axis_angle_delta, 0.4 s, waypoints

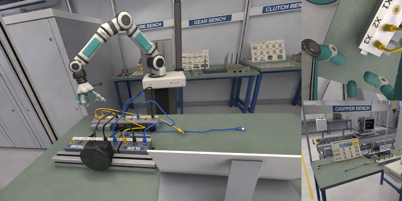R 390 -422 123, 8 13 -99, 86 -52 0, 42, tips 0 -29 133, 114 -37 128, 17 23 133, -17 23 132, -112 -36 130. Base. Camera 1152 87 473, -90 -14 -41, -10 99 -11

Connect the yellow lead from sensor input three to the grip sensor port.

position: -1.2 -0.9 0.7; rotation: -0.76 0.64 0.10 0.6; gripper: 4.8; thumb: 0.0 -0.3 0.0; index: -0.1 0.1 0.1; middle: 0.2 0.2 0.0; ring: -0.2 0.3 0.0; little: -0.1 0.0 -0.1
base: 0.0 0.0 0.0
